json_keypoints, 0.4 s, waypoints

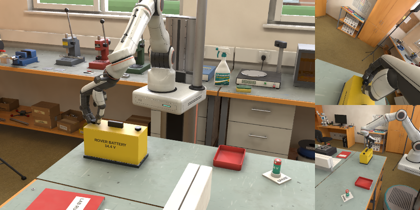R 644 34 156, 0 1 -100, -8 -100 -1, 16, tips 21 48 176, 34 85 178, 9 86 178, -14 58 81, -31 59 73. Base. Camera 1650 928 686, -81 -48 -33, -52 85 2
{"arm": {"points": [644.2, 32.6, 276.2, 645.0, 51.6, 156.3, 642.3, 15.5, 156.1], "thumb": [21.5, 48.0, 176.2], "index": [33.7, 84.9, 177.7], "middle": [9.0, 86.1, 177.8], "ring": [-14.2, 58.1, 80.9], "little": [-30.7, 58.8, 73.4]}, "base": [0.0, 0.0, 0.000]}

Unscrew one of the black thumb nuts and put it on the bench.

{"arm": {"points": [641.4, 32.8, 276.2, 634.7, 41.2, 156.3, 648.1, 25.8, 156.2], "thumb": [22.6, 63.7, 171.1], "index": [32.0, 77.1, 175.4], "middle": [8.5, 78.2, 174.7], "ring": [-14.2, 60.1, 81.9], "little": [-29.7, 57.8, 74.4]}, "base": [0.0, -0.1, 0.000]}
